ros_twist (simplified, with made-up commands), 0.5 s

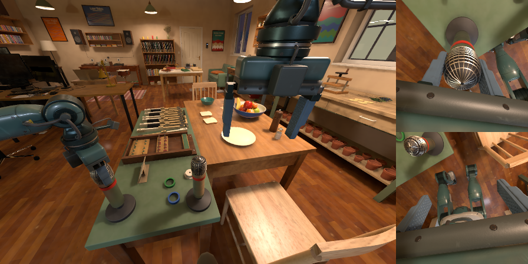R 338 -97 375, 0 0 -100, 0 -100 0, 110. L 370 307 183, 0 0 -100, -57 -82 0, 50. Base. Camera 119 5 504, 85 5 -53, 6 -100 0

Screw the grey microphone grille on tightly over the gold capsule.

right_twist: {linear: {x: 0.000, y: 0.000, z: 0.000}, angular: {x: 0.00, y: 0.00, z: 0.00}}
right_gripper: {position: 0.110}
left_twist: {linear: {x: -0.001, y: 0.000, z: 0.000}, angular: {x: 0.00, y: 0.01, z: 0.00}}
left_gripper: {position: 0.065}
cmd_vel: {linear: {x: 0.000, y: 0.000}, angular: {z: 0.000}}
